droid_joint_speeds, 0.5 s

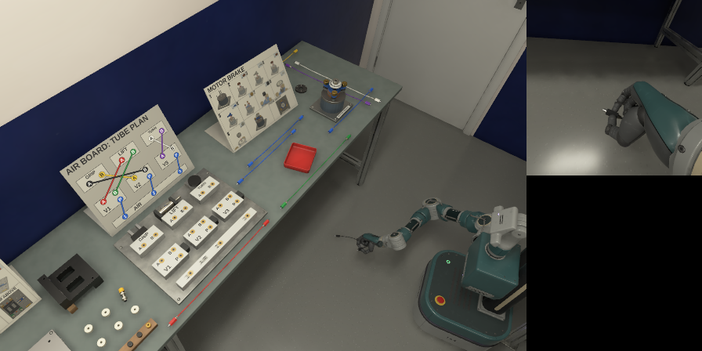R joints 44 31 -69 111 9 -83 115, 551 -6 206, 29 40 -87, 81 -58 0, 2, tips 19 33 107, 19 54 109, 7 45 62, -10 43 56, -22 42 51. Torso joints 46. Base. Camera 584 1108 2100, 27 -56 -79, -90 -44 0

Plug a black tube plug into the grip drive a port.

[0.28, -0.02, 0.20, 0.23, 0.34, -0.39, -0.13, 1.00, 0.000, -0.010, 0.006, -0.002, 0.008, 0.008, 0.000, 0.000, 0.000, 0.000, 0.000, 0.000, 0.000, 0.000, 0.000, -0.002, 0.000, 0.000, 0.000]
